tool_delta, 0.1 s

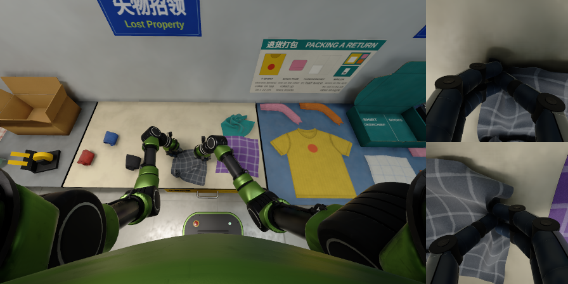R -55 907 374, -1 99 10, 100 0 7, 0, tips 0 -7 146, 12 4 147, -12 4 147. L -229 937 414, -1 100 0, 100 1 7, 0, tips 0 6 144, 12 -3 147, -12 -1 146. Base. Head 0 62. Camera 1754, 0 88 47, 100 0 0

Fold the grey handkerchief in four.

R501496475500510500500t500518491i500486493m500486493 L500500500500500500500t500485492i500513494m500510495 B500500500 E501500
